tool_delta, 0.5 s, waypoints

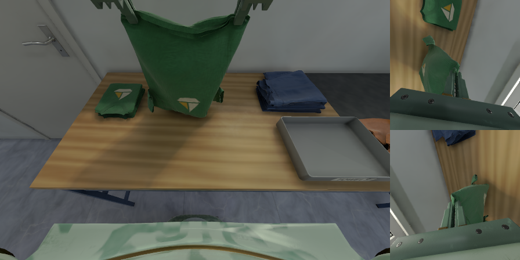R 101 97 386, 0 82 57, 0 57 -82, 4. L -148 97 396, 1 82 57, 2 -57 82, 4. Base. Head 0 55. Camera 471, 0 82 57, 100 0 0

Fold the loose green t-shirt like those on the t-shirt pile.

R502413448525500500497 L498581445475500499499 B500500500
